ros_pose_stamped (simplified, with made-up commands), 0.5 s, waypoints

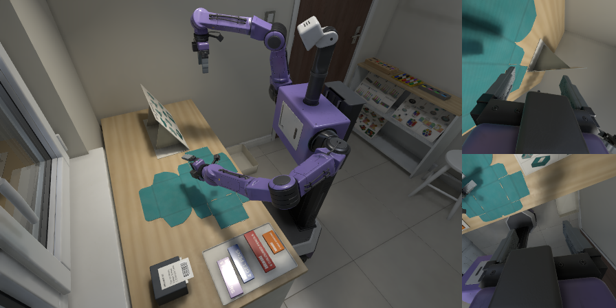R 445 -381 1222, 0 0 -100, 0 -100 0, 94. L 597 -52 882, 41 -81 -43, 29 -33 90, 94. Base. Camera 653 797 1746, -22 -70 -69, -96 28 2
right_pose: {position: {x: 0.4449, y: -0.3805, z: 1.2221}, orientation: {x: -1.000, y: 0.000, z: 0.000, w: 0.000}}
right_gripper: {position: 0.0940}
left_pose: {position: {x: 0.5966, y: -0.0518, z: 0.8818}, orientation: {x: 0.808, y: 0.244, z: 0.096, w: 0.527}}
left_gripper: {position: 0.0940}
base: {forward: 0.0000, left: 0.0000, turn_left: 0.000}

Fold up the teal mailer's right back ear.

right_pose: {position: {x: 0.4452, y: -0.3802, z: 1.2221}, orientation: {x: -1.000, y: 0.000, z: 0.000, w: 0.000}}
left_pose: {position: {x: 0.5513, y: 0.0279, z: 0.8140}, orientation: {x: 0.947, y: 0.096, z: -0.004, w: 0.306}}
base: {forward: 0.0000, left: 0.0000, turn_left: 0.001}
